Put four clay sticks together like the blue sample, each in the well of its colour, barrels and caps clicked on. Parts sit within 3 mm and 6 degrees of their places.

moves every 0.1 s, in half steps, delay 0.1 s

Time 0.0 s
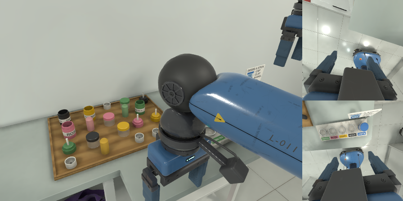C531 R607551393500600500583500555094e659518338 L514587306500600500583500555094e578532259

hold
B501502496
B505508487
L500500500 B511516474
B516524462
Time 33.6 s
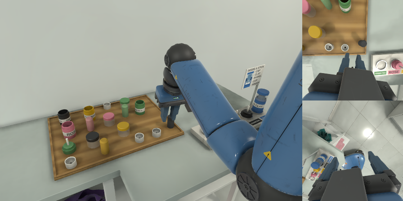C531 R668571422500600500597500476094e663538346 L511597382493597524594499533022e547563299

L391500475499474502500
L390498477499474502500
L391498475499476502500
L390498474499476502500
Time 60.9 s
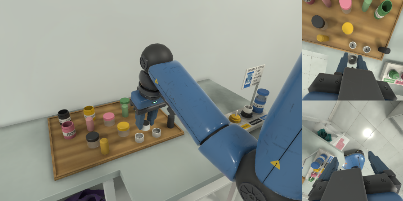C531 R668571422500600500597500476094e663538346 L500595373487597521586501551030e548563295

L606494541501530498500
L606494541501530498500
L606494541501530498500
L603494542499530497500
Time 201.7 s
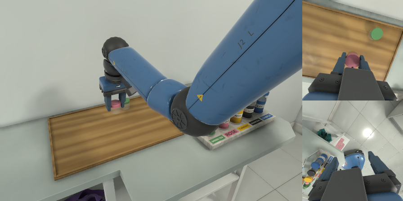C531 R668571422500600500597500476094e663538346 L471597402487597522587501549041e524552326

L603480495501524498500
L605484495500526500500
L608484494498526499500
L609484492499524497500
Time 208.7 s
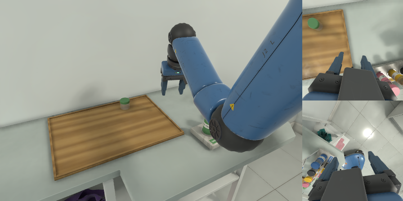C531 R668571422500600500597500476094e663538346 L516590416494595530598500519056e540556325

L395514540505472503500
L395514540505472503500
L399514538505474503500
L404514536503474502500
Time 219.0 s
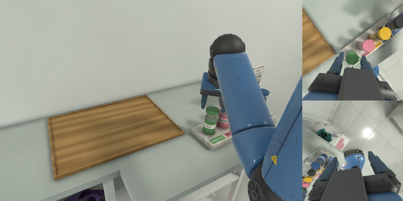C531 R668571422500600500597500476094e663538346 L554584387512592538596499471053e551563292

L501428503519500495500
L502444504519500495527
L502460504515500495500
L501472503511500497500
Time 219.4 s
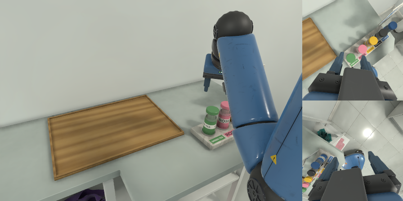C531 R668571422500600500597500476094e663538346 L555571388515586549596500471053e551563291

L499482502
L499492502503500499500
hold
hold
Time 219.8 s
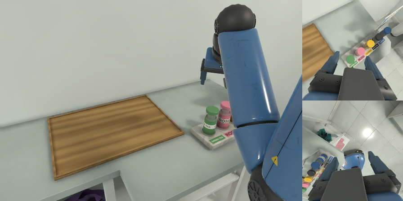C531 R668571422500600500597500476094e663538346 L555566388516583554596500471080e551563291

L501498498
hold
L500500500
hold
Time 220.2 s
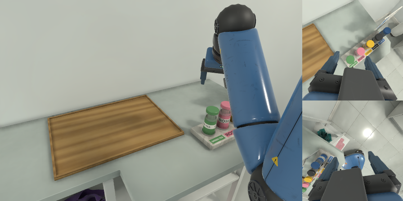C531 R668571422500600500597500476094e663538346 L555566388516583554596500471080e551563291

hold
hold
hold
hold
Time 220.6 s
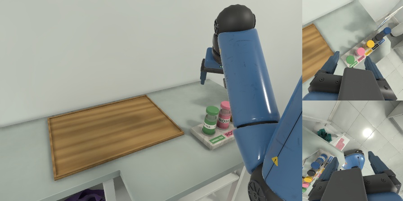C531 R668571422500600500597500476094e663538346 L555566388516583554596500471080e551563291

hold
hold
hold
hold
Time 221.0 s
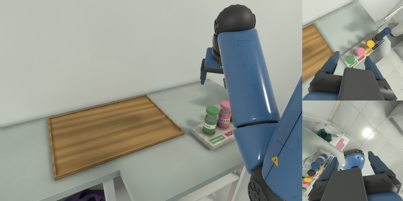C531 R668571422500600500597500476094e663538346 L555566388516583554596500471080e551563291

done
